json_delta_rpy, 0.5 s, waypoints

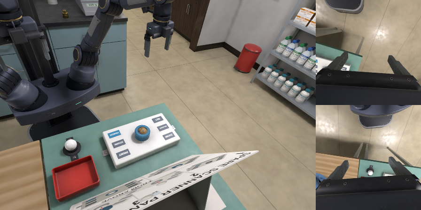R 357 -121 247, 0 0 -100, 0 100 0, 110. L 475 341 211, 0 0 -100, 0 100 0, 110. Base. Camera 980 -202 597, -46 56 -69, 68 72 12

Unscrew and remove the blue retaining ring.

{"right": {"position": {"x": 0.2, "y": 0.0, "z": 0.0}}, "left": {"position": {"x": -0.1, "y": 0.3, "z": -0.2}}, "base": {"forward": 123.0, "left": 58.7, "turn_left": -1.2}}
